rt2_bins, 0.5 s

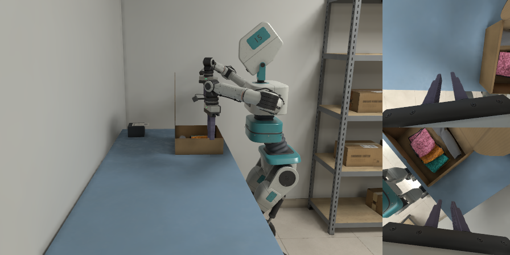R 364 -250 243, 0 0 -100, 72 -70 0, 28. L 387 344 158, 0 0 -100, 20 -98 0, 28. Base. Camera 518 2005 611, -2 -97 -24, -100 2 0

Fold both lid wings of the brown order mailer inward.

0 128 128 138 128 128 128 199 128 128 138 128 128 128 199 128 128 128
